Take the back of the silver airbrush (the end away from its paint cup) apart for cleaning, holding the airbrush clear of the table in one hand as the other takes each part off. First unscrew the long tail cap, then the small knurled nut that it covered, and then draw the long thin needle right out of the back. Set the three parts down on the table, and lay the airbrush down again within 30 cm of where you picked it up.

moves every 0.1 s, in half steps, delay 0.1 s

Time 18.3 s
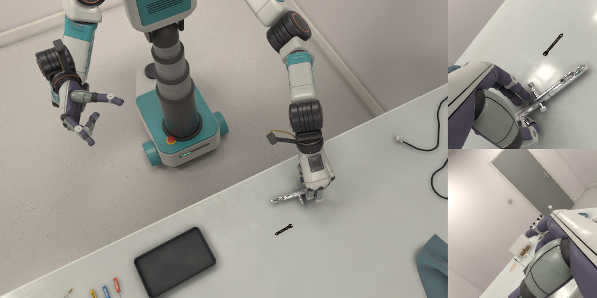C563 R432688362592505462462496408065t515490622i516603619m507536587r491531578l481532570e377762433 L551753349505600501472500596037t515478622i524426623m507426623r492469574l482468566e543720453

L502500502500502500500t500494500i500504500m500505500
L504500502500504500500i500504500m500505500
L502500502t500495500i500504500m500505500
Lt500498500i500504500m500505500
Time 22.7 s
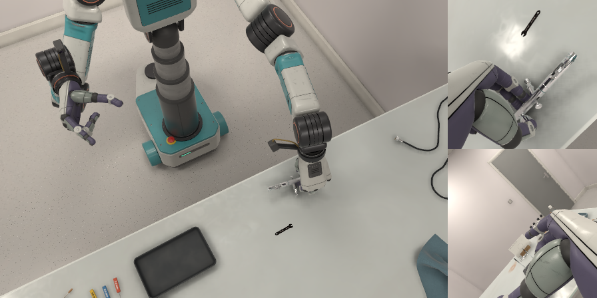C563 R433688362592505462462496408057t515495622i515599620m507536587r491531578l481532570e377762432 L547751357497591541473460588022t514471622i524434622m506434623r492471564l483469556e527701439

R536496501514502502500t500510493i500492498 L499474504492498501500
R542496501518504502500t500511487i500492492 L497470506482496502500t503481493i499508498m499510496
R548494502520504503500t500509487i500492487 L499470510473494503500t503479492i498510498m499512496e570548551
R552494501520504503500t501509491i501491487 L497466510465494504500t503477491i498511497m499513495
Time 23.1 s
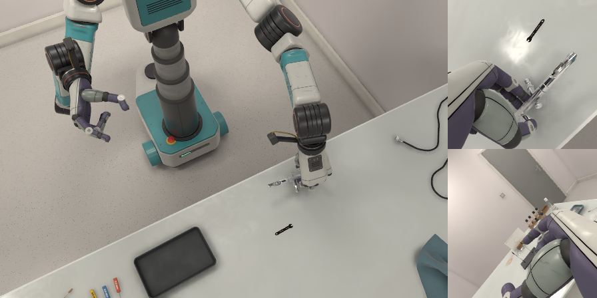C563 R440688362591510461460505409037t515510615i515587618m507536587r491531578l481532570e382758424 L547746357496594534472466590022t515470622i524433623m507433623r492471564l483469556e535706443

R556494501522504503500t501509494i501490491 L493464507461494505500
R560494502524506503500t502510496i502490496 L493464507457492505500
R564496500526506503500t501506498i501493499 L493462509453492504500
R569496499528504504500t501506498i501495498m500500498r500500498l501500499 L493462509451492506500
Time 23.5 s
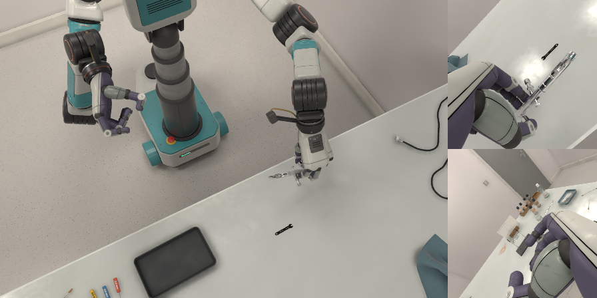C563 R452687362590519460456520412019t517521605i517575605m507536587r491531578l481532570e393751412 L546739358493600505467493594022t515470622i523434622m506434623r492471564l483469556e548717456

R571496499528504504500t500499500i500499500m499500500r500500499l501500500 L489460507449490506500
R571498499528506504500t500502499i500497500r500500501 L487462504447490505500
R571500499528506504500t500503499i501495499m500500499r500500499l501500500e560450469 L488466502445490505500
R575500499528506504500t501511496i502488495m501498496r500499496l501499497e514428455 L488468502445490505500
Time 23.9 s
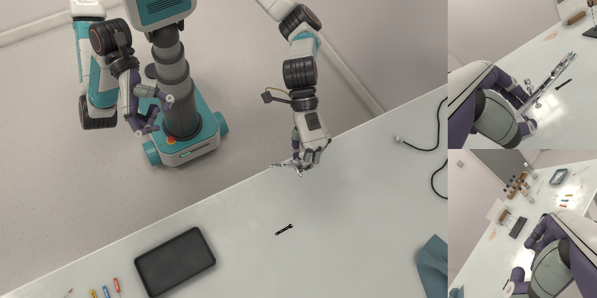C563 R468687361587529461452537420014t517524604i517571605m506536587r491531578l482532570e410741403 L544730358491594466460528587022t515470622i523434622m506434623r492471564l483469556e553729469

R571500497528506502500t500501500i500499500m500500501r499500500l500500501e486410450 L486468500445490505500
R565504494528506502500i499503502m500501502r500500501e491412459 L484470496447490505500
R565506494528504504500e514426471 L483472494447490505500
R567508494528504504500t500498501e531440482 L483476494447490505500
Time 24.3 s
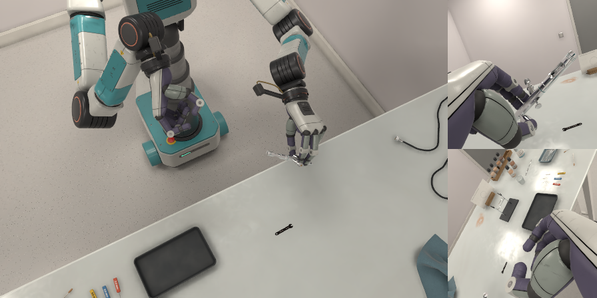C563 R484688361585539464447551432007t517529603i518566604m506536586r491531578l481532570e412723394 L541722356492571430452559565022t514470622i523434622m506434623r492471564l483469556e549743477

R565508494528504502500e541452491 L485478492451492504500
R559510493526504501500e547464498 L485480490453492504500
R555512493522504501500e546474502 L485482490457490503500
R549514492520504503500e546480504 L485486490461490503500
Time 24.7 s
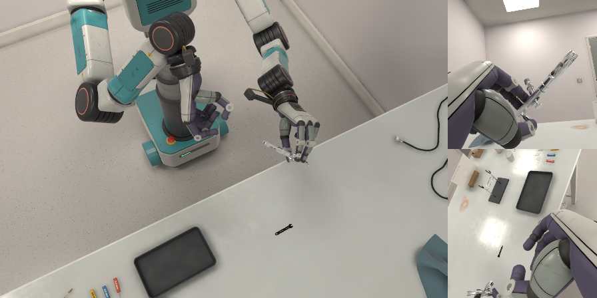C563 R500691359582549471443564448010t518527604i518568605m506537587r491531578l481532571e423711391 L537715354495536407446578532022t514470622i523434622m506434623r492471564l483469556e526760477

R543514493518504502500e541486507 L489486493465492504500
R539514493518504500500e530480504 L491490493471494502500e396512475
R533514494514502500500e514474500 L493494495e439502484
R525514493510502501500e504476497 L494500499496500499500e477500493
